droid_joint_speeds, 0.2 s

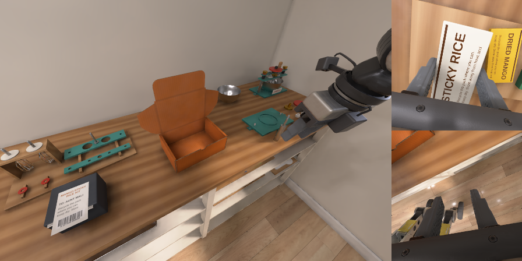R joints 121 72 -104 129 99 -82 41, 372 -244 246, 25 14 -96, 27 -96 -7, 41. L joints 110 118 -109 73 77 -84 75, 127 722 77, -3 9 -100, 89 45 1, 57. Torso joints 483. Base. Head 0 42. Camera 123 0 483, 74 0 -67, 0 -100 0

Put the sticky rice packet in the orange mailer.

[0.00, 0.01, 0.00, 0.00, -0.01, 0.01, 0.00, 0.63, -0.13, 0.16, 0.26, 1.07, -0.14, -0.24, 0.04, 0.50, 0.002, 0.000, 0.000, 0.00, 0.00, 0.00]
